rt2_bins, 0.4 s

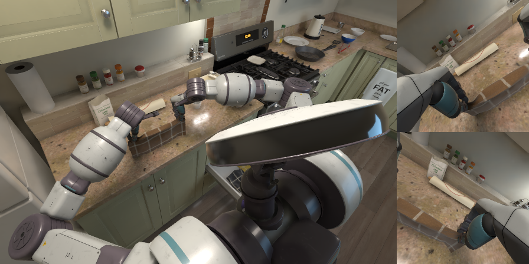R 704 -208 1074, -2 -1 -100, 100 -5 -2, 0, tips 20 46 154, 30 62 155, 5 62 153. L 710 50 1076, 0 1 -100, -100 5 0, 0, tips 19 -46 153, 30 -63 155, 4 -61 153. Base. Camera 6 254 1796, 54 -46 -71, -62 -78 4

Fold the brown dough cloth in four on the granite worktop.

0 153 127 111 128 128 128 255 128 128 128 128 128 128 128 128 128 153 127 111 128 128 128 255 128 128 128 128 128 128 128 128 128 128 128 128
